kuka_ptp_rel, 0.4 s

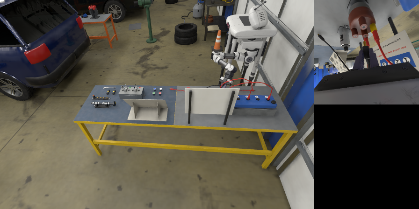R joints 95 94 -82 119 -124 74 -110, 716 -340 233, 58 -43 -69, 64 76 6, 16. Torso joints 639. Base. Camera 2075 -694 1356, -70 -16 -69, -13 99 -10

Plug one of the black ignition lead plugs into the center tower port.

PTP_REL {A1 -0.63, A2 -2.54, A3 -3.20, A4 -0.94, A5 -9.39, A6 -4.48, A7 -1.99}
GRIP(0.0)
SET_torso({t1 1.8})
